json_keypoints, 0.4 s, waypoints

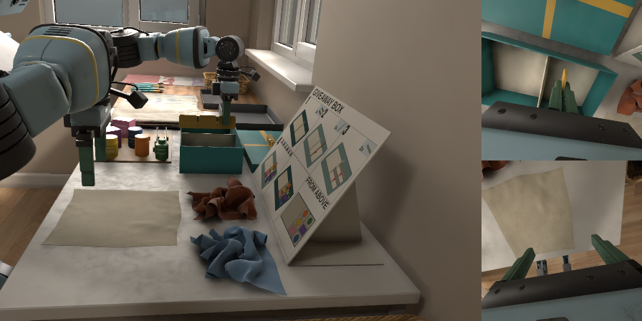R 402 -158 149, 0 0 -100, 0 -100 0, 110. L 693 284 124, 0 0 -100, 3 -100 0, 3. Base. Camera 552 -886 444, 15 92 -35, 99 -14 7
{"right": {"points": [402.1, -158.5, 269.5, 402.1, -93.4, 149.5, 402.1, -223.4, 149.5]}, "left": {"points": [692.6, 284.3, 244.1, 692.9, 272.7, 124.1, 692.2, 295.9, 124.1]}, "base": [0.0, 0.0, 0.000]}

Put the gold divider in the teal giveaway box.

{"right": {"points": [401.8, -158.3, 269.9, 402.1, -93.2, 150.0, 402.0, -223.2, 149.8]}, "left": {"points": [698.5, 254.4, 239.3, 698.2, 244.1, 119.3, 698.5, 264.6, 119.3]}, "base": [0.1, 0.1, 0.000]}
